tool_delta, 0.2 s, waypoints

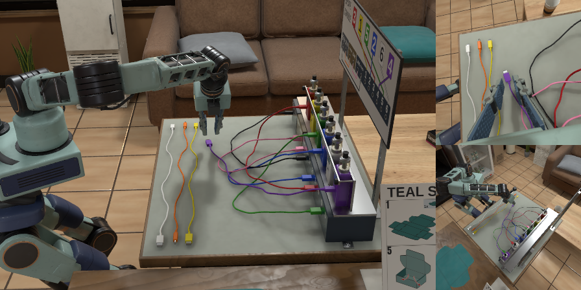R -43 771 1363, -6 91 42, 99 0 13, 24. Base. Camera 1623, -1 52 85, 100 3 0

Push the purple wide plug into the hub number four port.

R510496518501501495500 B500500500
